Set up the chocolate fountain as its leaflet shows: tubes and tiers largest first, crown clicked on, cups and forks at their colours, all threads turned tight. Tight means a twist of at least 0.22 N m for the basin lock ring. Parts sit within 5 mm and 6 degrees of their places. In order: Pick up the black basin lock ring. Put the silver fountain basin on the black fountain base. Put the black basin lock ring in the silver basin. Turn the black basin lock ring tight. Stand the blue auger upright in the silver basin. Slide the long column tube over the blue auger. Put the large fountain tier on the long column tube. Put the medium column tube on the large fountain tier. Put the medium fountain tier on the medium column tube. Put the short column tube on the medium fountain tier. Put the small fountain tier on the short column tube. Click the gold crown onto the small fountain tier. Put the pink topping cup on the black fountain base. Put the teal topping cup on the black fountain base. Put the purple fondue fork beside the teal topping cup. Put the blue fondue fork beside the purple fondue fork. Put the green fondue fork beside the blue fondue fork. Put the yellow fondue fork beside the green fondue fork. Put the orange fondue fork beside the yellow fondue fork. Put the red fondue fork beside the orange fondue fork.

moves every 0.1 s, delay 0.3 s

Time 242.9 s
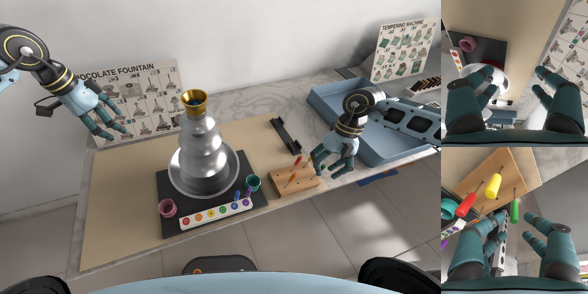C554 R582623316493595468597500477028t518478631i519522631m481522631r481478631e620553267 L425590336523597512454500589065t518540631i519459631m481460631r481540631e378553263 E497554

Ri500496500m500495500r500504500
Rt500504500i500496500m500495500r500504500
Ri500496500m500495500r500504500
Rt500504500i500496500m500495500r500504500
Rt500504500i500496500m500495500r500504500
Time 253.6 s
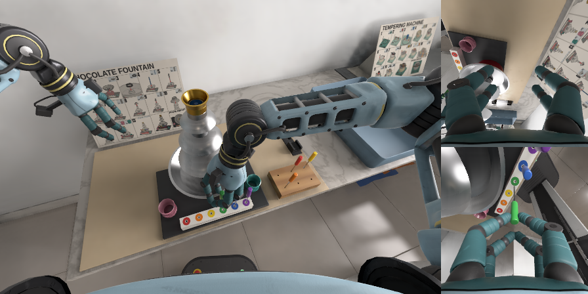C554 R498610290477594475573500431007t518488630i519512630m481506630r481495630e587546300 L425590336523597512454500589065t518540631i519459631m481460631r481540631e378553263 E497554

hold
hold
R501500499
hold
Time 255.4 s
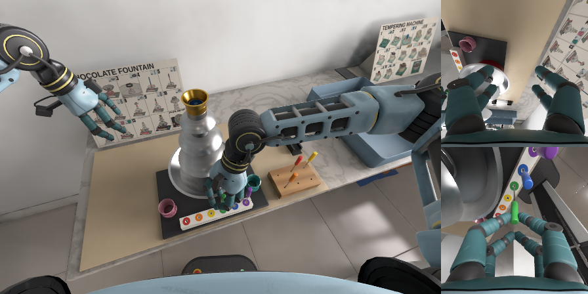C554 R499616290477594475573499431007t518488630i519512630m481506630r481495630e586548300 L425590336523597512454500589065t518540631i519459631m481460631r481540631e378553263 E497554

R501507499
R501507499
R501507499
R501507499
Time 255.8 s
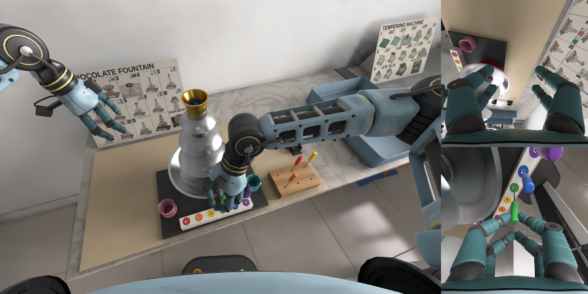C554 R499618290477594475573499431007t518488630i519512630m481506630r481495630e586549300 L425590336523597512454500589065t518540631i519459631m481460631r481540631e378553263 E497554

R501507499
R501506499
hold
hold
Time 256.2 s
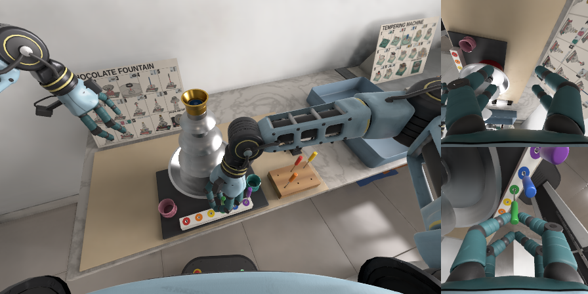C554 R499621290477594475573500431007t518488630i519512630m481506630r481495630e586551301 L425590336523597512454500589065t518540631i519459631m481460631r481540631e378553263 E497554

R501499499
hold
hold
R501500499
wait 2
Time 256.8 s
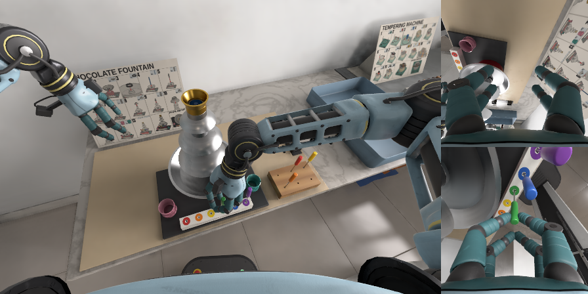C554 R499621290477594475573500431007t518488630i519512630m481506630r481495630e586551301 L425590336523597512454500589065t518540631i519459631m481460631r481540631e378553263 E497554

R501499499t500507497i500488495m500490495r500510495
Rt500501499i500498499m500498499r500502499
Rt500498500i500502500m500502500r500498500
R501497499t500496500i500504500m500504500r500496500
R501489499t500492500i500508500m500511500r500489500
R501479499500499501500t500490500i500510500m500513500r500487500
R503467500500495501500t500495500i500506500r500488500
R507460502500489500500m500507500
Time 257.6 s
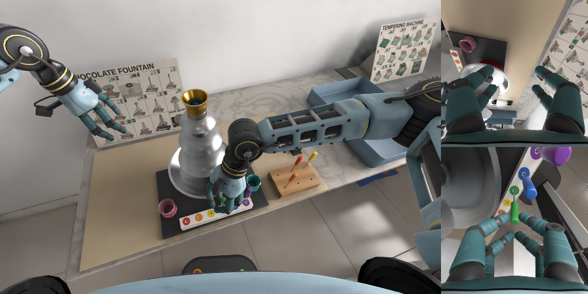C554 R499620290477594475573500431016t518484630i519516631m481510630r481490630e586550301 L425590336523597512454500589065t518540631i519459631m481460631r481540631e378553263 E497554

R518461508500477500500t500500501r500496501
R531468516500467500500
R545480523500464500500
R555490527500465500500
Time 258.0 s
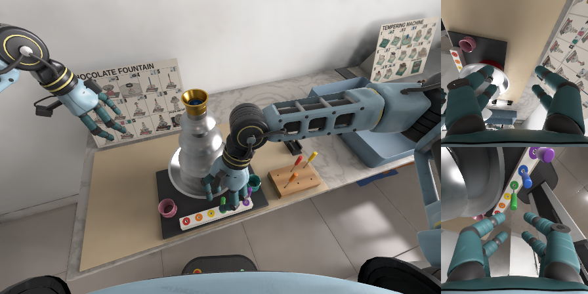C554 R501608291479594473580500440028t518478631i519522631m481521631r481479631e588546300 L425590336523597512454500589065t518540631i519459631m481460631r481540631e378553263 E497554

R560498529500465499500
R562501530501464499500
R563503530501463499500e518500487
R563504530501463499500e517499487
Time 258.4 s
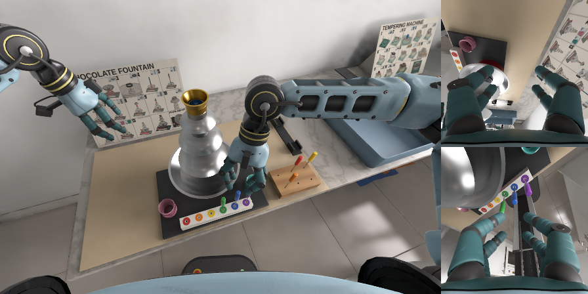C554 R517603299491594468597501476028t518478631i519522631m481522631r481478631e595546295 L425590336523597512454500589065t518540631i519459631m481460631r481540631e378553263 E497554

R563504530500464499500
R563504530500465499500
R563505530501468499500
R563506530501469499500
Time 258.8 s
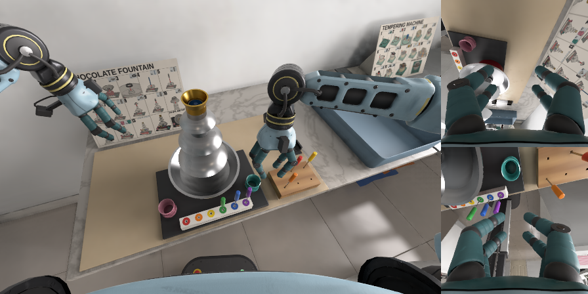C554 R538605309504595468599501517028t518478631i519522631m481522631r481478631e602546290 L425590336523597512454500589065t518540631i519459631m481460631r481540631e378553263 E497554

R563509530501469499500
R562512529501467499500
R557515526501465499500
R550517523501465499500
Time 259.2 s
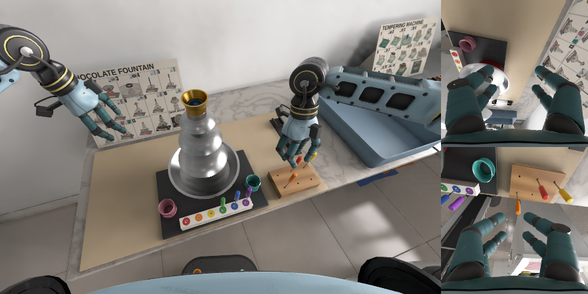C554 R558607320515595472586501551028t518478631i519522631m481522631r481478631e608547285 L425590336523597512454500589065t518540631i519459631m481460631r481540631e378553262 E497554

R539517518501468499500
R528515513501473499500e504501495
R517511507501482499500
R508505503501490499500
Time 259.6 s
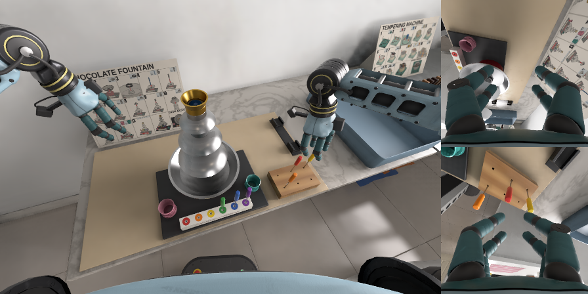C554 R575612328524595480561501579028t518478631i519522631m481522631r481478631e611549281 L425590336523597512454500589065t518540631i519459631m481460631r481540631e378553262 E497554

hold
R501500499
hold
hold
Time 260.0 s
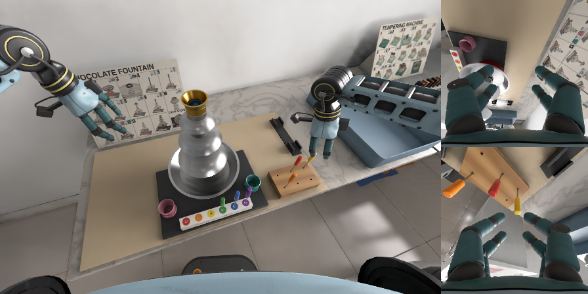C554 R580615330528595485548500588028t518478631i519522631m481522631r481478631e612549280 L425591336523597512454500589065t518540631i519459631m481460631r481540631e378553262 E497554

R504508499
R507516499500501499500
R509523499
R509524498
R507517498
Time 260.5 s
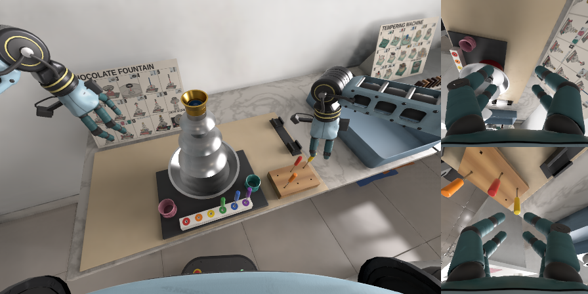C554 R580616330528595485547500588028t518478631i519522631m481522631r481478631e612550280 L425591336523597512454500589065t518540631i519459631m481460631r481540631e378553263 E497554

R504509497
hold
hold
hold
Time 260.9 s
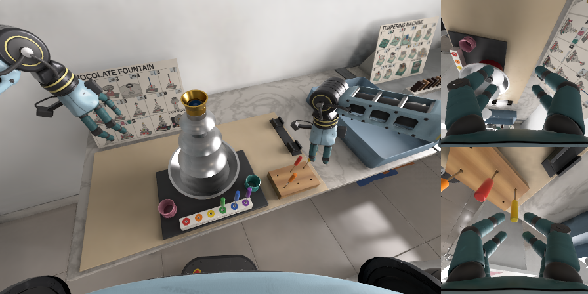C554 R583623330529594484548500588028t518478631i519522631m481522631r481478631e612552279 L425591336523597512454500589065t518540631i519459631m481460631r481540631e378553262 E497554

Rt500506500i500496501m500496501r500506500
hold
Rt500506499i500495500m500496500r500506499
Rt500506500i500494500m500495500r500506500
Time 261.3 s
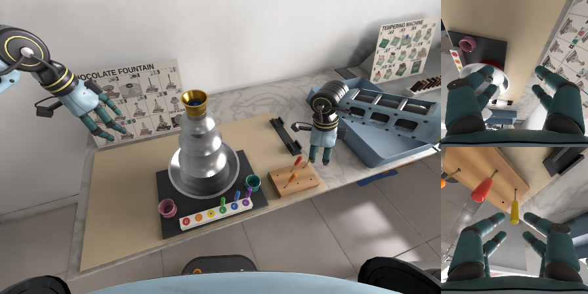C554 R583624330529594484548500588026t518479631i519522631m481522631r481479631e613552279 L425591336523597512454500589065t518540631i519459631m481460631r481540631e378553263 E497554

Rt500505500i500494500m500494500r500505500
Rt500505500i500494500r500505500
Rt500505500i500494500m500495500r500505500
Rt500501500i500499500m500495500r500505500
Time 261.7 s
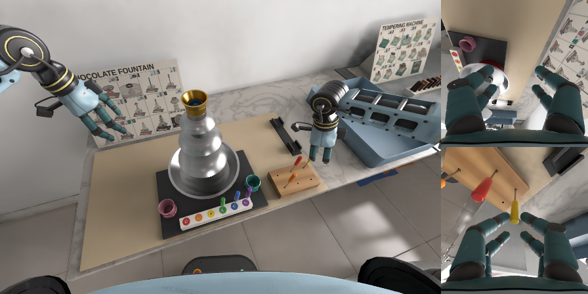C554 R583624330529594484548500588012t518487631i519515631m481516631r481486631e613552279 L425590336523597512454500589065t518540631i519459631m481460631r481540631e378553262 E497554

Rm500495500r500505500
Rt500499499i500499499m500495500r500505500
Rm500495500r500504500
Rt500504499i500494498m500497499r500503499
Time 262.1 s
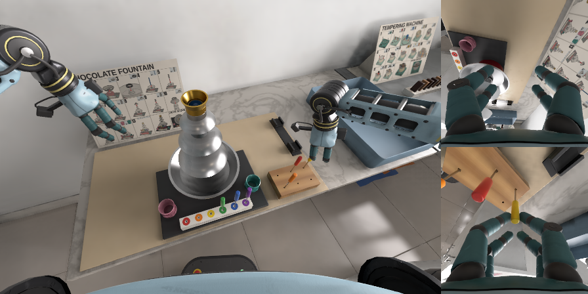C554 R583623330529594485548500588010t518488632i519514632m481510631r481492631e613552279 L425591336523597512454500589065t518540631i519459631m481460631r481540631e378553263 E497554

Rt500508498i500489496m500492496r500508496
Ri500489496
R500498499t500507497i500489496m500492496r500508496
R500490499i500488496
R500481499t500507497m500492496r500508496
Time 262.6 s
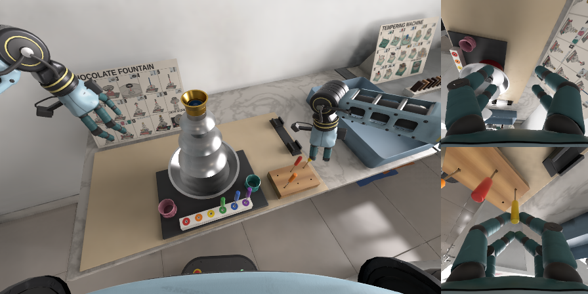C554 R583624330529594484548500588007t518489631i519513632m481507631r481495631e613552279 L425590336523597512454500589065t518540631i519459631m481460631r481540631e378553262 E497554

R500474499i500488495
R499471498i500487495m500491496r500509496
R498469498500502500500t500508497i500486494m500490495r500510495
R497466497500504500500t500510496i500485493m500488494r500512494
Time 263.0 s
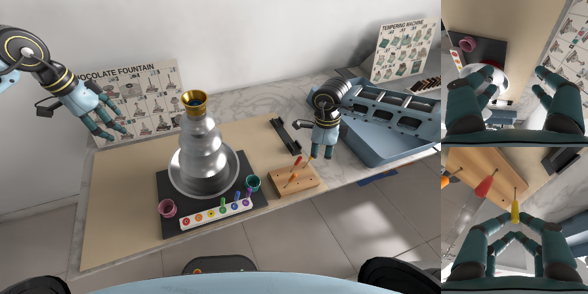C554 R583619330529595485548499588007t518489631i519513632m481507631r481495631e613551279 L425591336523597512454500589065t518540631i519459631m481460631r481540631e378553262 E497554

R494459496499510500500t500511496i500483492m500486493r500514493
R491452494499515500500t500512495i500481491m500485492r500515492
R487447493499519500500t500513494i500479490m500483491r500517490e495482504
R485446492499522500500e492477506
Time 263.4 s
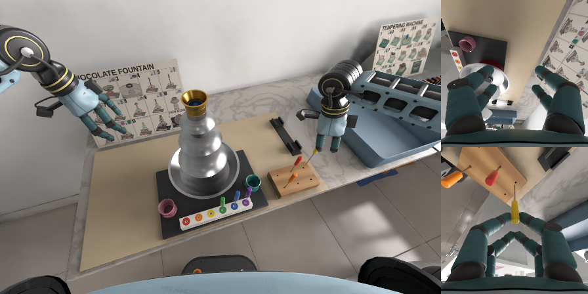C554 R582608329528595484552499585006t518490631i519512631m481506630r481495630e614548278 L425591336523597512454500589065t518540631i519459631m481460631r481540631e378553263 E497554

R479450490499524500500e490474507
R472455487499525500500e488471507
R463462482499525500500e486466506
R455467478499525500500e484464505
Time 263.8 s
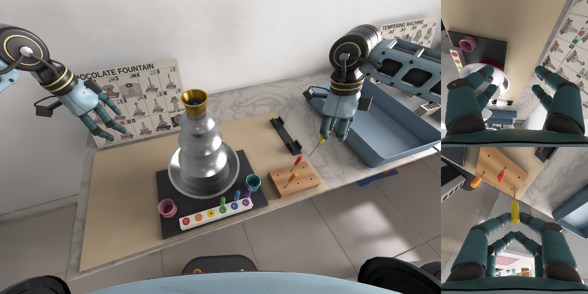C554 R577590327523595477570500571006t518490631i519512631m481506630r481496630e612541279 L425590336523597512454500589065t518540631i519459631m481460631r481540631e378553263 E497554

R447474474499525501500e482468506
R441479472499524501500e481476509
R438485470499524501500e480481511
R437489469499523501500e478484513
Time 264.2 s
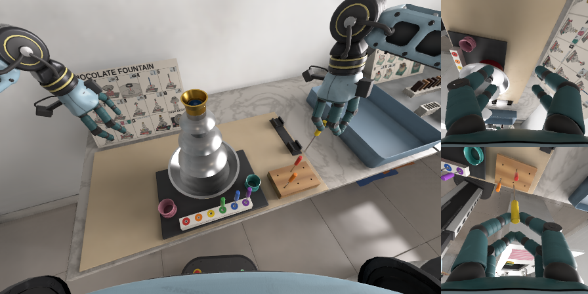C554 R563579320516595472587500549006t518490631i519512631m481506630r481496630e607530281 L425590336523597512454500589065t518540631i519459631m481460631r481540631e378553263 E497554

R436491469499524501500e477485513
R435492469499524501500e475485513
R435492469500525501500e473484512
R435494468499524502500e472487513
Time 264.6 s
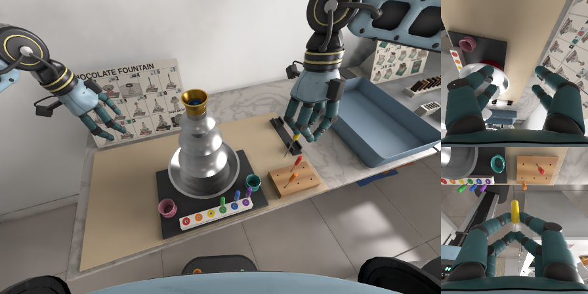C554 R542574311508595469597500525006t518490631i519512631m481506630r481496630e601524284 L425590336523597512454500589065t518540631i519459631m481460631r481540631e378553263 E497554

R436496468500524502500e471489513
R436499468499523502500e468489512
R439504470500524502500
R443510472500525502500
